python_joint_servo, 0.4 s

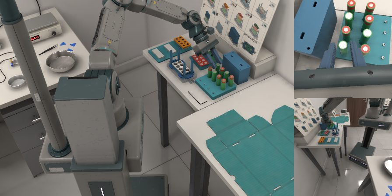R joints 2 69 -56 90 10 46 92, 406 -448 868, -50 -50 -71, -71 71 0, 28. Torso joints 525. Base. Camera -835 -232 1899, 71 6 -70, 2 -100 -6
arm.servo_j([0.030, 1.196, -0.984, 1.576, 0.171, 0.797, 1.608])
arm.gripper.move(0.028)
torso.move(0.525)
base.move(0.000, 0.000, 0.000)

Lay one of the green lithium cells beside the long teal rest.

arm.servo_j([0.031, 1.203, -0.980, 1.575, 0.173, 0.790, 1.612])
